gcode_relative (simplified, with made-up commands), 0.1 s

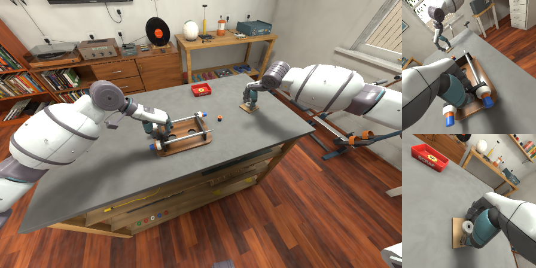R 803 -442 29, -1 -6 -100, 100 -10 -1, 48, tips 21 24 153, 34 92 154, 9 93 155. L 628 72 61, 0 0 -100, -14 99 0, 7, tips 22 -43 153, 29 -70 154, 6 -72 155. Camera 220 -17 519, 63 -14 -76, -22 -98 0

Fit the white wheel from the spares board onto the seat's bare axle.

T1 G91 G1 X0.0 Y0.0 Z0.0 A0.0 B0.0 C0.0 S38.0
T1 M100 (thumb) 0.0 1.6 0.0
T1 M100 (index) 0.0 -1.5 0.0
T1 M100 (middle) 0.0 -1.5 0.0
T2 G91 G1 X0.0 Y0.0 Z0.0 A0.0 B0.0 C0.0 S0.0
T2 M100 (middle) -0.1 0.8 -1.3
